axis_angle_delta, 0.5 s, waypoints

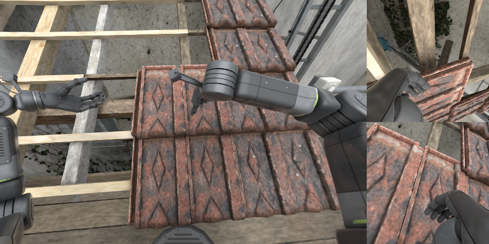R 496 -41 1116, 21 20 -96, 97 -17 17, 50, tips 15 15 124, 21 79 125, 4 79 125, -13 80 122, -27 82 109. L 521 343 1184, 48 -83 28, -47 2 88, 68, tips 15 -5 124, 21 -88 126, 4 -89 126, -13 -89 122, -27 -88 110. Base. Head 0 40. Camera 95 1 1397, 74 0 -67, 0 -100 0

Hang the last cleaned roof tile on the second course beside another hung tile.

right position: 0.2 0.0 0.0; gripper: 5.0; thumb: 0.0 0.0 0.0; index: 0.0 0.1 0.0; ring: 0.0 0.0 0.0
left position: -0.2 0.0 0.0; gripper: 6.9; thumb: 0.0 0.0 0.0; index: 0.0 0.0 0.0; middle: 0.0 0.0 0.0; ring: 0.0 0.0 0.0; little: 0.0 -0.3 -0.1
base: 0.0 0.0 0.0
head: 0.0 0.1
